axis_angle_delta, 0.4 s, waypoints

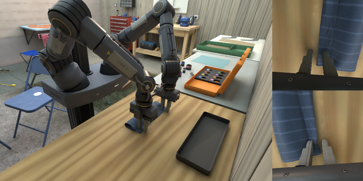R 489 -93 817, 0 1 -100, 100 0 0, 19. L 491 99 816, -1 0 -100, -100 0 1, 20. Base. Camera 801 -538 1293, -55 69 -47, 78 63 2

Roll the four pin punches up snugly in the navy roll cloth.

right position: 0.4 0.1 -0.1; rotation: -0.12 0.90 -0.41 0.3; gripper: 2.0
left position: 0.3 0.0 -0.1; rotation: -0.44 0.89 -0.11 0.3; gripper: 2.0
base: 0.0 0.0 0.0
